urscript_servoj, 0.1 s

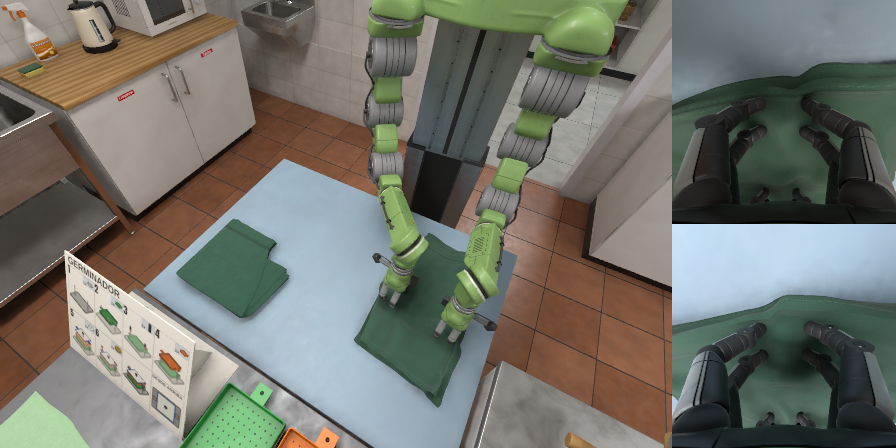R joints -31 -1 33 68 137 124 -2, 445 19 839, 0 0 -100, -98 19 0, 41, tips 18 -26 147, 18 30 147, -18 29 147, -18 -28 147. L joints -1 -4 29 77 134 128 -56, 480 193 839, 0 0 -100, 98 -20 0, 38, tips 18 26 147, 18 -28 146, -18 -28 146, -18 27 146. Torso joints 780. Base. Camera 966 69 1764, -57 -28 -77, -44 90 1
servoj([-0.5360, -0.0173, 0.5685, 1.1925, 2.3884, 2.1628, -0.0270]) # right
rq_move(173) # right
set_thumb([0.018, -0.026, 0.147]) # right
set_index([0.018, 0.030, 0.147]) # right
set_middle([-0.018, 0.029, 0.147]) # right
set_ring([-0.018, -0.028, 0.147]) # right
servoj([-0.0121, -0.0661, 0.5022, 1.3493, 2.3463, 2.2271, -0.9805]) # left
rq_move(178) # left
set_thumb([0.018, 0.026, 0.147]) # left
set_index([0.018, -0.028, 0.146]) # left
set_middle([-0.018, -0.028, 0.146]) # left
set_ring([-0.018, 0.027, 0.146]) # left
set_torso([0.780])
set_base([0.000, 0.000, 0.0000])

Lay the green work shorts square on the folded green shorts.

servoj([-0.5356, -0.0161, 0.5628, 1.1903, 2.3920, 2.1547, -0.0226]) # right
rq_move(191) # right
set_thumb([0.018, -0.021, 0.147]) # right
set_index([0.018, 0.026, 0.147]) # right
set_middle([-0.018, 0.024, 0.147]) # right
set_ring([-0.018, -0.024, 0.146]) # right
servoj([-0.0074, -0.0653, 0.5001, 1.3467, 2.3470, 2.2233, -0.9825]) # left
rq_move(196) # left
set_thumb([0.018, 0.021, 0.147]) # left
set_index([0.018, -0.023, 0.146]) # left
set_middle([-0.018, -0.023, 0.146]) # left
set_ring([-0.018, 0.022, 0.146]) # left
set_base([0.000, 0.000, -0.0003])
